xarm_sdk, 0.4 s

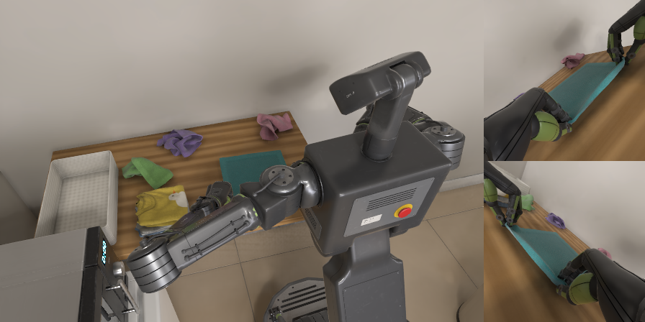R 300 68 923, 26 29 -92, 83 42 36, 0, tips 14 39 125, 22 56 127, 4 53 127, -13 47 122, -28 49 110. L 298 289 922, 27 -28 -92, -84 40 -37, 0, tips 14 -40 125, 20 -52 126, 4 -51 126, -13 -47 122, -28 -49 110. Base. Camera -444 442 1863, 68 -19 -71, -29 -95 -3
right.set_servo_cartesian([300.1, 68.4, 922.8, 158.5, -7.5, 119.9])
right.set_gripper_position(4)
right.move_thumb(14.3, 38.9, 124.8)
right.move_index(22.2, 55.6, 126.5)
right.move_middle(4.4, 53.0, 127.3)
right.move_ring(-12.6, 47.3, 121.9)
right.move_little(-27.7, 48.9, 109.5)
left.set_servo_cartesian([298.5, 288.9, 922.4, -158.4, -7.3, -118.2])
left.set_gripper_position(0)
left.move_thumb(13.9, -40.2, 125.3)
left.move_index(19.9, -52.3, 126.1)
left.move_middle(4.2, -50.6, 126.1)
left.move_ring(-12.7, -46.7, 121.8)
left.move_little(-28.0, -49.0, 109.6)
base.move(0.0, 0.0, 0.0)

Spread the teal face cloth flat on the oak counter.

right.set_servo_cartesian([298.6, 67.7, 922.2, 156.0, -7.4, 119.7])
right.set_gripper_position(0)
right.move_thumb(17.8, 62.4, 115.6)
right.move_index(19.9, 40.9, 121.3)
right.move_middle(4.8, 43.2, 122.6)
right.move_ring(-12.6, 47.2, 121.9)
right.move_little(-27.6, 48.9, 109.5)
left.set_servo_cartesian([296.6, 287.7, 921.7, -155.9, -7.8, -118.5])
left.move_thumb(16.8, -65.0, 115.4)
left.move_index(19.4, -38.3, 121.1)
left.move_middle(4.7, -43.6, 122.3)
base.move(-0.1, 0.0, 0.0)
